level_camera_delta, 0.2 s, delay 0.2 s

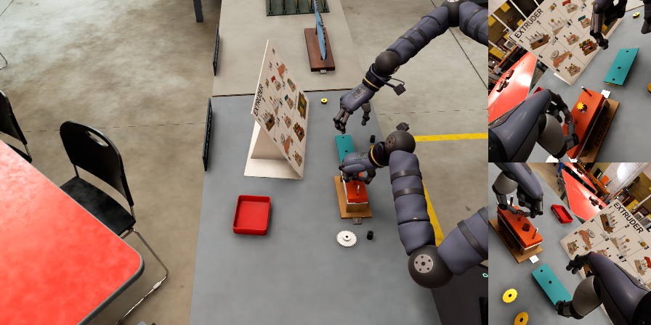R 284 967 1136, 0 100 0, -94 0 -34, 63, tips 15 8 124, 24 86 126, 7 86 125, -10 40 66, -21 39 59. L 255 992 915, 0 100 -1, 86 -1 -51, 6, tips 18 -32 107, 18 -61 108, 7 -44 67, -9 -40 60, -21 -40 54. Base. Camera 1923, -5 70 71, 100 7 0

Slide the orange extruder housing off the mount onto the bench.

R496487470500506501501t500500500i500500500m500500500r500500500l500500500 L500461473500500500494t502485491i504516490m500500497r500499497l500499498 B500500500
